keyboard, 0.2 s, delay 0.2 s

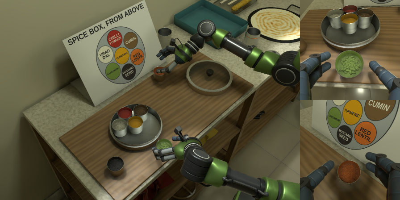R 39 886 974, -78 60 16, 11 -13 99, 62, tips 0 -40 146, 12 39 146, -12 39 147. L 51 927 586, -57 64 51, 74 12 67, 76, tips 0 47 145, 12 -46 147, -12 -46 147. Camera 990, -1 76 65, 100 1 0

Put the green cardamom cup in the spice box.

L> f1 x24 thumb 0 -8 0 index 0 8 0 middle 0 8 0
